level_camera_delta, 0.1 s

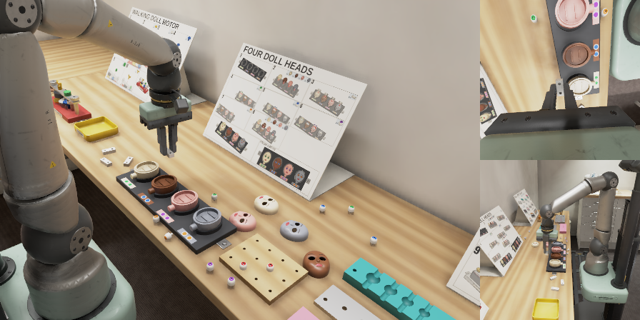R -150 468 818, 0 100 0, -80 0 -61, 14. Base. Camera 558, 3 52 86, 100 -5 0

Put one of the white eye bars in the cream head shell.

R464507493500491500498 B500500500
